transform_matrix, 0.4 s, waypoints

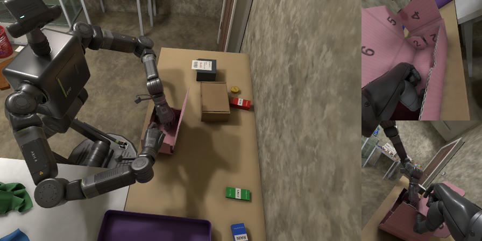R 476 -100 147, -4 59 -81, -6 81 59, 32, tips 16 15 109, 15 80 110, 6 43 74, -10 40 67, -21 39 60. L 464 55 -2, 0 0 -100, -69 73 0, 14, tips 17 -26 106, 17 -68 107, 6 -44 74, -10 -40 66, -21 -39 60. Base. Camera 715 -626 1053, -14 57 -81, 97 25 1
right matrix: -0.998 -0.055 -0.036 0.476 -0.066 0.808 0.586 -0.100 -0.003 0.587 -0.810 0.147; gripper: 0.032; thumb: 0.016 0.015 0.109; index: 0.015 0.080 0.110; middle: 0.006 0.043 0.074; ring: -0.010 0.040 0.067; little: -0.021 0.039 0.060
left matrix: -0.728 -0.686 -0.002 0.464 -0.686 0.728 -0.001 0.055 0.002 0.000 -1.000 -0.002; gripper: 0.014; thumb: 0.017 -0.026 0.106; index: 0.017 -0.068 0.107; middle: 0.006 -0.044 0.074; ring: -0.010 -0.040 0.066; little: -0.021 -0.039 0.060
base: 0.000 0.000 0.000

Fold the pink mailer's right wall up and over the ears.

right matrix: -0.998 -0.055 -0.032 0.476 -0.064 0.837 0.543 -0.053 -0.003 0.544 -0.839 0.155; gripper: 0.033; thumb: 0.015 0.014 0.110; index: 0.015 0.081 0.110; ring: -0.009 0.040 0.066; little: -0.021 0.039 0.059
left matrix: -0.726 -0.687 -0.013 0.463 -0.687 0.726 0.012 0.057 0.002 0.017 -1.000 -0.011; gripper: 0.021; thumb: 0.018 -0.025 0.108; index: 0.015 -0.079 0.112; ring: -0.010 -0.041 0.066
